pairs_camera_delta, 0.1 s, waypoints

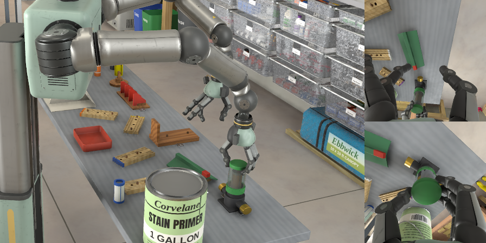R 184 147 1871, -7 91 40, 89 24 -39, 53, tips 0 -34 144, 23 29 146, 0 37 147, -23 28 146. L 112 -16 2078, -13 91 38, 92 -4 40, 60, tips 0 40 145, 23 -103 129, 0 -38 147, -23 -103 129. Base. Camera 1901, 6 -91 -41

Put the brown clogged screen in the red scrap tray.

R: position x=-1 y=-1 z=-1 grip=-14 thumb thumb_x=+0 thumb_y=+32 thumb_z=-12 index index_x=+0 index_y=-17 index_z=-5 middle middle_x=+0 middle_y=-28 middle_z=-7 ring ring_x=+0 ring_y=-14 ring_z=-4 | L: position x=+0 y=+0 z=+0 rotation rx=-0.1 ry=+0.7 rz=+0.4 grip=+1 thumb thumb_x=+0 thumb_y=+1 thumb_z=+0 index index_x=+0 index_y=+0 index_z=+0 middle middle_x=+0 middle_y=+0 middle_z=+0 ring ring_x=+0 ring_y=+0 ring_z=+0 | base forward=+0 left=+0 turn_left=+0.0
